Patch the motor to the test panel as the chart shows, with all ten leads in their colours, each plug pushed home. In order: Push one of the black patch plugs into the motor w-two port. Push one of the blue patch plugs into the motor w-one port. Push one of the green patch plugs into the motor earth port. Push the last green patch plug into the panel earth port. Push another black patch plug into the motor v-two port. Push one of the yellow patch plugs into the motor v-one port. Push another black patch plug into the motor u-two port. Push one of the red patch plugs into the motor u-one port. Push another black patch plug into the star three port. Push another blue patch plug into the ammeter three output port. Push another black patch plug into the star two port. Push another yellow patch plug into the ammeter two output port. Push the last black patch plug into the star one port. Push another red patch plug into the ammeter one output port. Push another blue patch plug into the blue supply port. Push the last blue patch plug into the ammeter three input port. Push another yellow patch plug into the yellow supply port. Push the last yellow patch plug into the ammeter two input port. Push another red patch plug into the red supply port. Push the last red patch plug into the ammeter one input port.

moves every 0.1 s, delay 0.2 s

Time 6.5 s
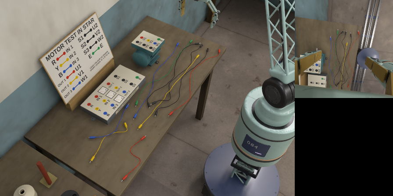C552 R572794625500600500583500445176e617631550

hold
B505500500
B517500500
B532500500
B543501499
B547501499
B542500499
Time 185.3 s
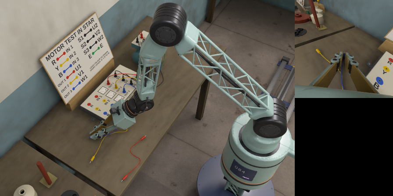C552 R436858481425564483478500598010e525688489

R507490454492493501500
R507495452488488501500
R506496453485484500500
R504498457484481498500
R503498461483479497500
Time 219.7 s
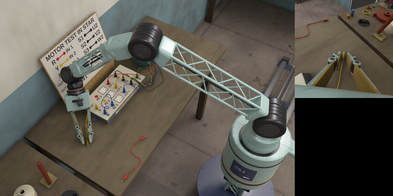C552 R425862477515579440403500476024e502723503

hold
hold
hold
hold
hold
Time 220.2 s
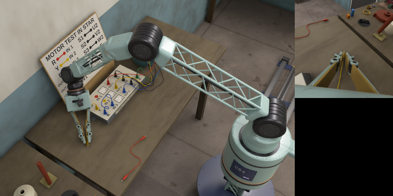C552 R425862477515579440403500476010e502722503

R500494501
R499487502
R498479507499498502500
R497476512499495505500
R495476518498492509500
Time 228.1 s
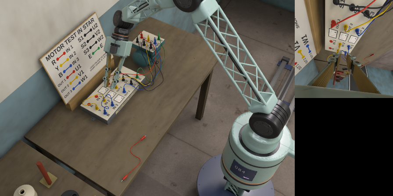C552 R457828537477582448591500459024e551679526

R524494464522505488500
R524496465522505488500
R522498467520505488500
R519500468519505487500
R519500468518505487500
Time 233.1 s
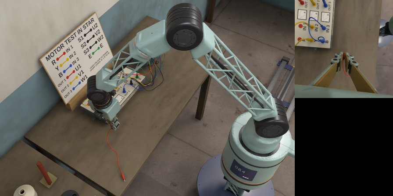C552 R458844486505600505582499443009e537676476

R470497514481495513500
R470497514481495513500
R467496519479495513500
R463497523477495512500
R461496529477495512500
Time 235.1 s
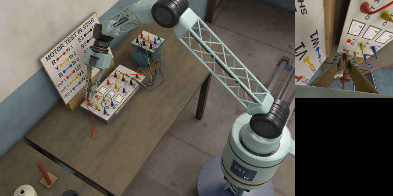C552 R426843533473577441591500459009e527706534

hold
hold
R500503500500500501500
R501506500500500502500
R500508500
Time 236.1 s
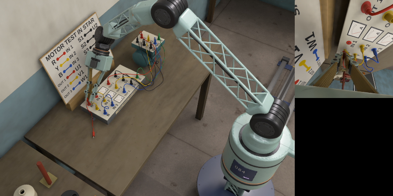C552 R426847533472576441591502459009e526708535

hold
R500506500
R500510500
R500512500
R500514499
R500517499
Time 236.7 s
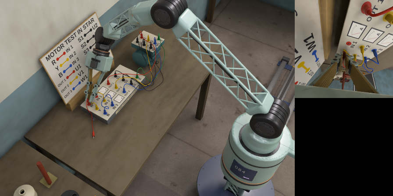C552 R426848533472575440591502459009e526709536

R500518499
R500516499
R500514499
R500507499
R500500499
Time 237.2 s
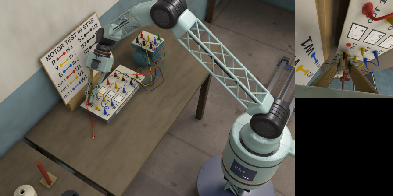C552 R426849533471574439591502459009e526710537

R500498499
hold
hold
R500498500499500501515
hold
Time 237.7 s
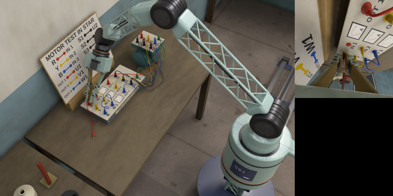C552 R426849533473577442591502459009e526708535

hold
hold
hold
R500501500
R500500501
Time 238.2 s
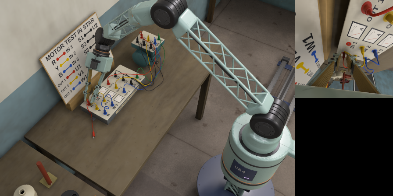C552 R426849533472576441591502459024e526708535

R501497503
R503491507
R504481511
R504471513
R501464509
R498464504
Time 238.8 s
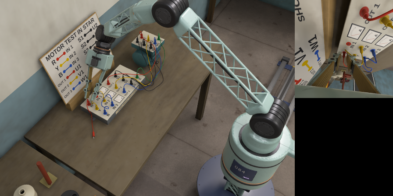C552 R427843536472576441591502459024e530704536

R497469499
R497475496
R497483495
R498489497
R499496499
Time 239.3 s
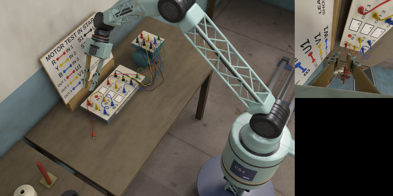C552 R426826537472576442591502459024e534698532

hold
hold
hold
R501499494
R502499488500500499500
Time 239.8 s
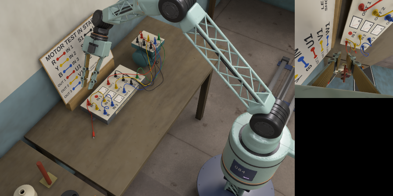C552 R426824537472576441591502459024e534697532

R504499483499502497500
R505501480498504495500
R506502478496507492500
R506502478495510488500
R507502477494513483500
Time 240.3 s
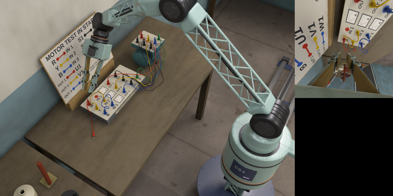C552 R428824528473576441589496455024e534694528

R507501476492516479500
R507501476492520475500
R507501477492522473500
R507500475493523474500
R506501476494523474500
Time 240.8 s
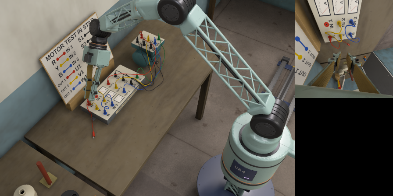C552 R431825516483576438562460433024e532694522

R506499475495524473500
R505501475496524473500
R505502476496524474500
R503505477497524474500
R501510481497524473500
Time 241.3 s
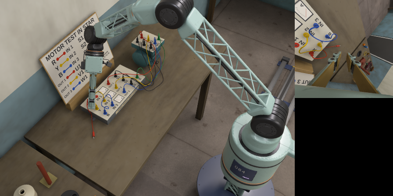C552 R435825502492577436501436423024e529693515

R500514486498524473500
R498518491498525473500
R497518492499526473500
R496520495500526473500
R496519495500524473500
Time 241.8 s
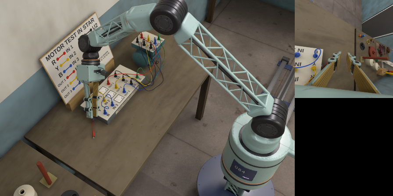C552 R434832494500576435436450441024e522699512

R496521496500522475500
R496523496501519478500
R497521496501515483500
R497522497501511488500
R499522498501507493500
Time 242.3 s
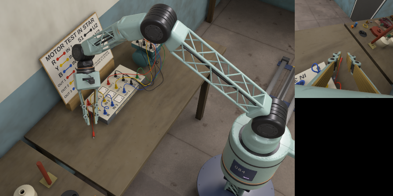C552 R432843491509575434404490475024e513711513

R500521498501504496500
R500517499
R500511500
R500505500
hold
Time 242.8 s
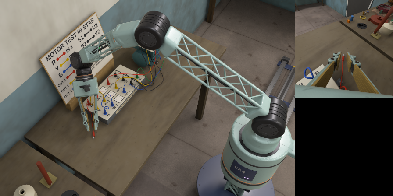C552 R432854490511574434401501484024e509718514

hold
hold
hold
R500507500
R500514500
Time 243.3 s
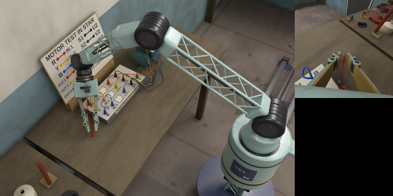C552 R432855490511574434401500484024e509718514

R500516500
R500512500
R500508500
R500505500500501500476
R500502500
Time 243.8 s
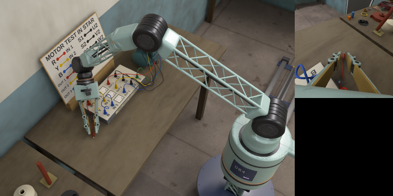C552 R432861490511574434401500484024e507722515

hold
hold
hold
hold
hold
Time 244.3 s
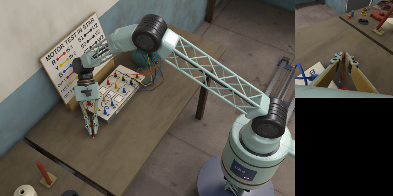C552 R432862490510574434401500485010e507722515

hold
R500499500
R500494500
R499487502
R496479506500498503500
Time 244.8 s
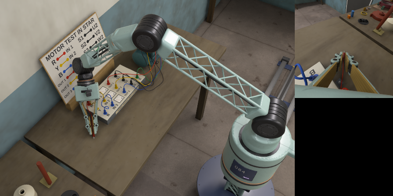C552 R432862490510574434401500485009e507721515

R491474511499496506500
R488474516499493510500
R485478518499491514500
R484480519499489519500
R483480520500486525500
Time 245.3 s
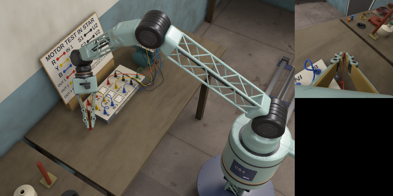C552 R428850496507575434403489477009e511716517

R483479521502483529500
R483480520503481531500
R483480520504479531500
R484480521504478530500
R488480523505479529500
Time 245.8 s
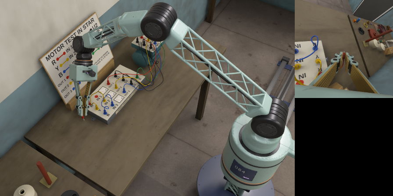C552 R418839506490576436432447448009e518709521

R492482524506480528500
R499484526507480528500
R504487527507480527500
R510491527507481525500
R515494527508481523500
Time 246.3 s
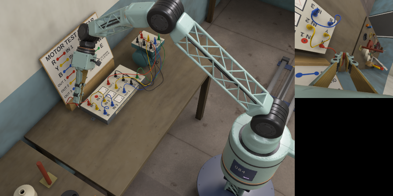C552 R414829520475574437493434425009e525704527

R519495525509482522500
R521496525509482522500
R521498525510482521500
R521499524510482521500
R522501524510482520500
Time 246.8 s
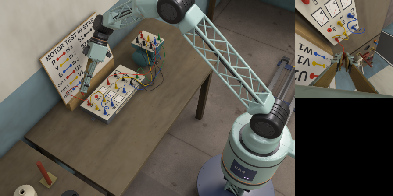C552 R424826534464570438545455423009e535698535

R521504525510484518500
R519510523508486515500
R517516520507488512500
R510525513505489509500
R505529505504491506500
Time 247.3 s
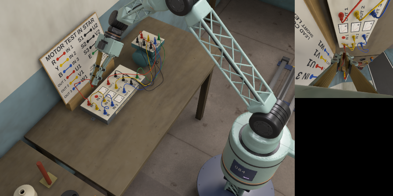C552 R435829547458567439576489436009e542697543

R499530498503494504500
R497525494
R496516493501500501500
R496507493
R498502496501500500500
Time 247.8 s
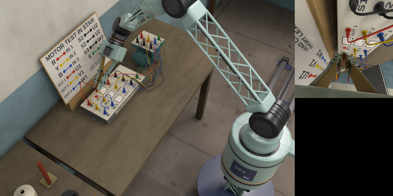C552 R436843548460566437584499446009e537706547

hold
hold
R500500500
hold
hold
